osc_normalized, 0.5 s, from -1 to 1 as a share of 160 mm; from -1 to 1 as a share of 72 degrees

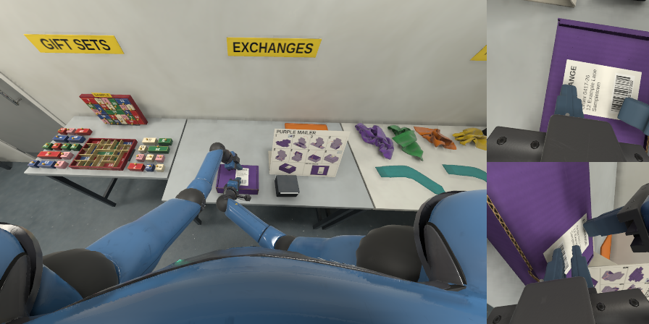R 517 -5 99, 76 -30 -58, 58 -7 81, 14. L 602 -17 97, 3 -48 -88, -99 12 -10, 0. Base. Camera 102 -5 928, 55 -4 -84, -7 -100 0

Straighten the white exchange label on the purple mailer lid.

[-0.002, -0.007, 0.044, 0.000, 0.000, 0.000, 0.67, 0.003, -0.015, 0.044, 0.000, 0.000, 0.000, 1.00, 0.000, 0.000, 0.000]
